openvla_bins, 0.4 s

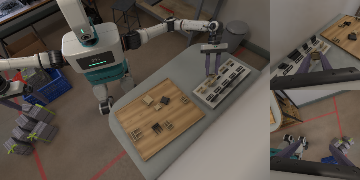R -520 74 718, 11 49 87, -97 25 -2, 128. L 460 -101 847, 6 96 26, -99 3 12, 39. Base. Camera 833, -11 -49 -87

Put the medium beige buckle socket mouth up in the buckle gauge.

128 128 128 128 128 128 255 149 121 131 95 105 84 59 128 128 128
